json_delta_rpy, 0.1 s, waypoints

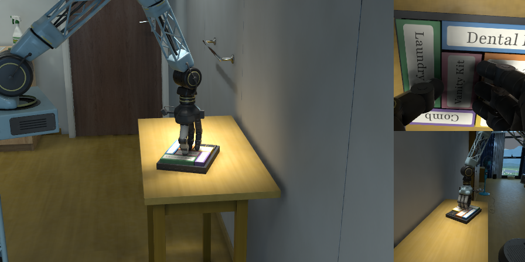R 671 -28 66, 0 0 -100, 64 77 0, 41, tips 0 -33 176, 30 31 178, 0 31 178, -30 31 178. Camera -148 -1823 780, 41 86 -31, 90 -43 0

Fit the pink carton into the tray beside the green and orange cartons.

{"arm": {"position": {"x": -1.5, "y": 1.0, "z": 29.1}, "rotation": {"roll": 0.3, "pitch": -0.1, "yaw": 0.2}, "thumb": {"thumb_x": 0.0, "thumb_y": -1.0, "thumb_z": -0.1}, "index": {"index_x": 0.0, "index_y": 0.6, "index_z": -0.3}, "middle": {"middle_x": 0.0, "middle_y": 0.4, "middle_z": 0.1}, "ring": {"ring_x": 0.0, "ring_y": 0.4, "ring_z": 0.1}}}
